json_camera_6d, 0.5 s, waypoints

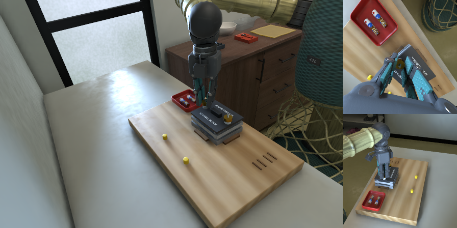R 107 -51 686, 11 80 59, 89 18 -41, 20. Camera 504, -11 -80 -60
{"arm": {"position": [0.107, -0.051, 0.686], "rotation": [0.436, -0.572, 0.695, 0.894, 0.184, -0.409], "gripper": 0.020}}

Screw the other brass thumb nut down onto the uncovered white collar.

{"arm": {"position": [0.107, -0.051, 0.685], "rotation": [0.706, -0.481, 0.521, 0.701, 0.364, -0.614], "gripper": 0.000}}
